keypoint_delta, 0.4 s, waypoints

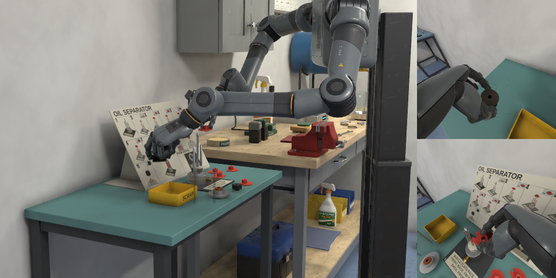R -11 302 1995, 2 79 -61, -99 12 12, 6, tips 16 29 123, 24 57 125, 6 45 64, -14 42 57. L -139 329 1580, -20 86 46, 86 -6 50, 21, tips 18 -21 123, 26 -72 125, 6 -45 63, -14 -43 56. Base. Camera 502, 0 17 98, 100 0 0

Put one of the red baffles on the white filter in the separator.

R487492491491502501502500500t503507499i499493498m500500501r500500500 L500500500487500493513498508t501487497i499512497m500500500r500500500 B500500500
